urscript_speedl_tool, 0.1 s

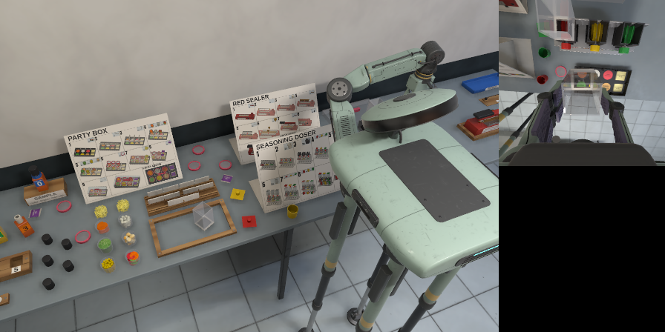R 669 1006 1310, -2 100 2, 91 1 42, 55. Base. Camera 2107, 0 72 69, 100 0 0

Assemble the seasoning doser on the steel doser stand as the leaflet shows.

speedl(in_tool([0.213, 0.080, 0.003, -0.06, -0.04, 0.10]), a=5)
rq_move(142)
set_base([0.000, 0.000, 0.00])
